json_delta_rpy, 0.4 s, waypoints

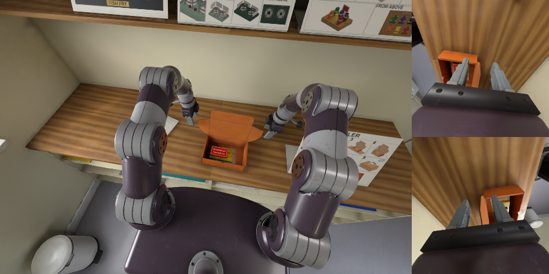R 541 -201 206, 5 13 -99, -100 1 -5, 50. L 545 198 206, 4 -11 -99, 100 -1 4, 50. Base. Head 12 58. Camera 14 14 907, 52 11 -85, 21 -98 0

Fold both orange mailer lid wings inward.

{"right": {"position": {"x": -5.3, "y": 28.5, "z": -19.8}, "rotation": {"roll": 0.0, "pitch": -1.8, "yaw": -0.4}}, "left": {"position": {"x": -4.3, "y": -29.7, "z": -19.8}, "rotation": {"roll": -0.1, "pitch": -2.1, "yaw": 0.0}}, "base": {"forward": 0.1, "left": 0.0, "turn_left": 0.0}}
